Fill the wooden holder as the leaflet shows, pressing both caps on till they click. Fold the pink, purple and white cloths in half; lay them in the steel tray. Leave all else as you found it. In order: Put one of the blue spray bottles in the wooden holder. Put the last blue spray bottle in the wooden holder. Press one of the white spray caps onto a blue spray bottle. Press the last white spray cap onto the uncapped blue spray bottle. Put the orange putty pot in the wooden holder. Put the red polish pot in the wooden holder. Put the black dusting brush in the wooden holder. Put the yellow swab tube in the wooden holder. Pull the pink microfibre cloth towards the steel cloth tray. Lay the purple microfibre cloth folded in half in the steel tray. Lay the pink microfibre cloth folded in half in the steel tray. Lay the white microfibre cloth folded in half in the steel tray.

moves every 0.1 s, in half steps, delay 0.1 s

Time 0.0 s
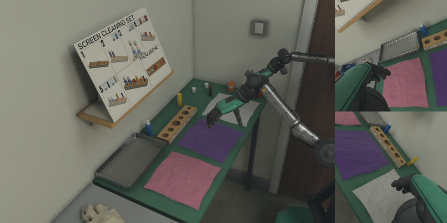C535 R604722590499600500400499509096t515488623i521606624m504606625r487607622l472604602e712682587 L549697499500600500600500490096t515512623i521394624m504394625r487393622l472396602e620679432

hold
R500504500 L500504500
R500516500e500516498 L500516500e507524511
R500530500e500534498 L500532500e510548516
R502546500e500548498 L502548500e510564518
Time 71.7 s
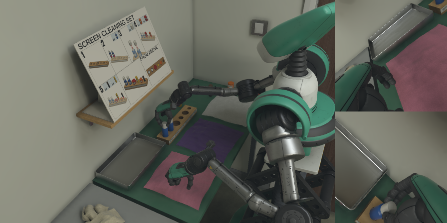C535 R486736554500600498406500534014t514532624i522560625m504561625r490543555l478542550e587709576 L503741462501600500587500450047t515484624i524423625m507422625r490460566l478461560e582702388

R502506500
R502508501
R500510502
R500512502
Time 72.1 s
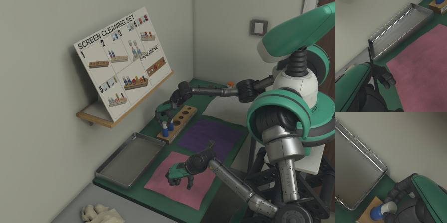C535 R486736554499600498406500534014t514531624i522559625m504561625r490543555l478542550e587710576 L503741462500600500587500450047t515484624i524423625m507422625r490460566l478461560e582702388

R500514502
R502516501
R502518501
R502520501
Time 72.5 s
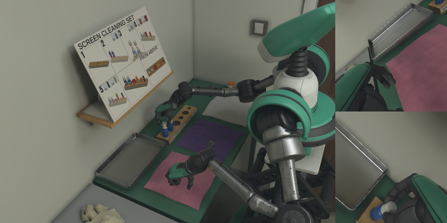C535 R486736554499600499406499534014t513531624i522559625m504561625r490543555l478542550e587710576 L503741462500600500587500450047t515484624i524423625m507422625r490460566l478461560e582702388

R500522502
hold
R503524503
R503526503
Rt506534484
R502528501
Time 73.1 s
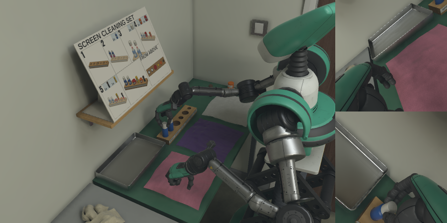C535 R486736554498600499406499534014t513531624i522559625m504561625r490543555l478542550e588710576 L503741462500600500587500450047t515484624i524423625m507422625r490460566l478461560e582702388

R502530501
R502532501
hold
hold
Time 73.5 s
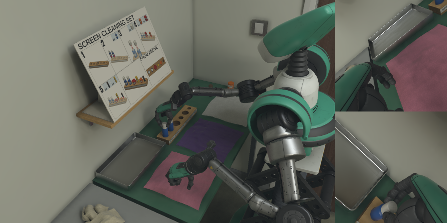C535 R486737554498600499406499534014t514531624i522559625m504561625r490543555l478542550e588710575 L504741462500600500587500450047t515484624i524423625m507422625r490460566l478461560e582702388

hold
R503520503
R503514503
R500508502
R500504502
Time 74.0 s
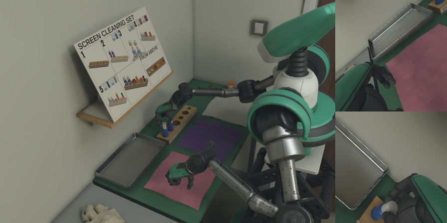C535 R486737554499600499406500534014t514532624i523560625m504561625r490543555l478542550e588710576 L503741462500600500587500450047t515484624i524423625m507422625r490460566l478461560e582702388

R500500502
R500498502
R500496502
R502494500
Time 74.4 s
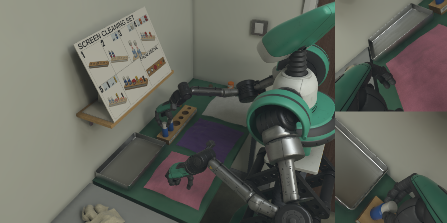C535 R486737554500600499406500534014t514532624i523560625m504561625r490543555l478542550e587710576 L503741462501600500587500450047t515484624i524423625m507422625r490460566l478461560e582702388

R502494500
hold
R500498500
hold
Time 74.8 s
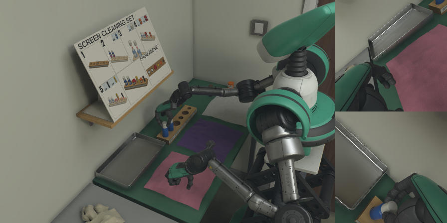C535 R486736554500600499406500534014t515532624i523560625m504561625r490543555l478542550e587710576 L503741462501600500587500450047t515484624i524423625m507422625r490460566l478461560e582702388

hold
R500504500
R500506500t503526490i499487495m501488494
R502506500t501509498i500496499m501496499
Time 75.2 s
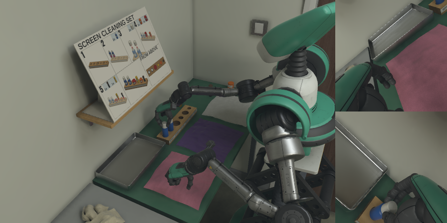C535 R486737554500600498406500534014t514531624i523560625m504561625r490543555l478542550e587710576 L503741462501600500587500450047t515484624i524423625m507422625r490460566l478461560e582702388

Rt500499500i500501500m500501500
Rt500499500i499502500
Rt500499500i499502500m499502500
Rt500499500i499502500m500502500
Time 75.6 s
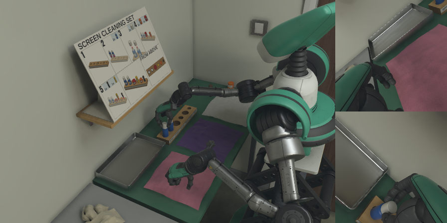C535 R486737554500600498406500534019t515529624i523562625m504563625r490543555l478542550e588710576 L503741462501600500587500450047t515484624i524423625m507422625r490460566l478461560e582702388

Rt500495500i500506500m500506500r500499502l500499501
Rt500489500i500513500m501511500l500499503
Rt500489500i501513500m502512500r500499505l501497504
Rm502508500l501499506
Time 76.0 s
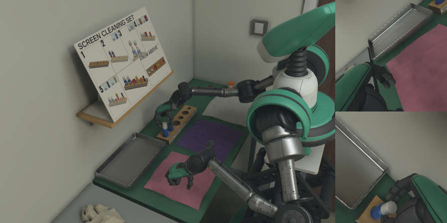C535 R486737554500600498406501534038t514520624i523573625m505573625r490542558l478540553e588710576 L503741462501600500587500450047t515484624i524423625m507422625r490460566l478461560e582702388

Ri501503500r500499507l501499503
hold
Rr500498503l500500502
Rt501500500r500500502
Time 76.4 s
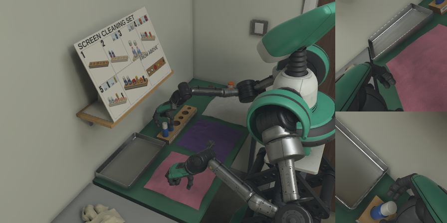C535 R486737554500600498406500534045t514517624i524576625m506576625r490540565l478539557e588710576 L503741462501600500587500450047t515484624i524423625m507422625r490460566l478461560e582702388

Rr500500501
Rr500500501l500500502
hold
R500498500l501500501
R500492500
R500484500
R500478500
